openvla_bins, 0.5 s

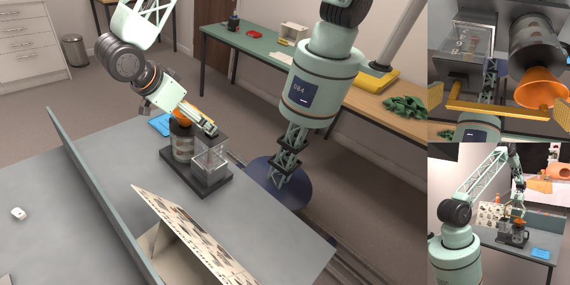R -62 -88 814, 43 30 85, -66 -54 52, 176. Camera 767, 7 -73 -68

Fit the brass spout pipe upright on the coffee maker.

113 105 86 128 128 128 255
